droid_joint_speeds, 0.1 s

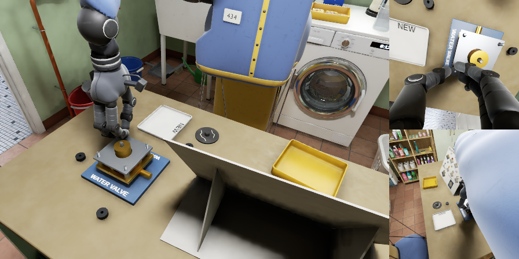R joints 121 40 -115 118 -75 19 163, 673 -192 99, 0 1 -100, 100 4 0, 10, tips 0 -18 176, 15 10 176, -15 20 179. Torso joints 581. Camera 1090 160 552, -71 -25 -66, -36 93 3

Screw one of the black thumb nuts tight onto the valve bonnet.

[0.27, -0.08, -0.24, -0.01, 0.15, 0.18, -0.06, 0.89, 0.000, -0.019, 0.000, 0.000, 0.014, -0.004, 0.000, 0.018, -0.004, -0.002]
